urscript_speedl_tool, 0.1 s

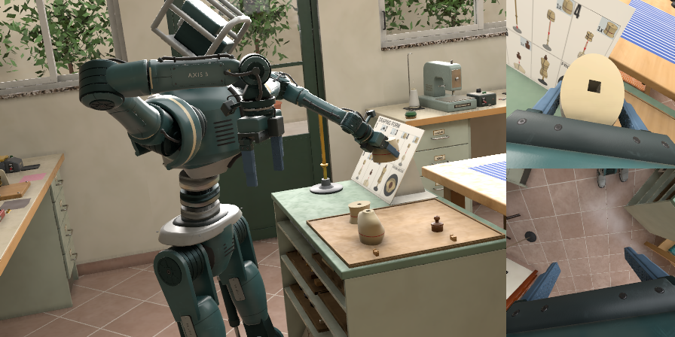R -7 297 1178, 0 100 0, 47 0 88, 110. L 431 506 2108, 64 66 40, 53 0 -85, 80. Base. Camera 714, -3 24 97, 99 11 0

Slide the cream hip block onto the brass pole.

speedl(in_tool([0.000, 0.000, 0.000, 0.00, 0.00, 0.00]), a=5) # right
rq_move(0) # right
speedl(in_tool([0.167, -0.218, -0.053, 0.76, 0.00, -0.66]), a=5) # left
rq_move(92) # left
set_base([0.000, 0.000, 0.00])
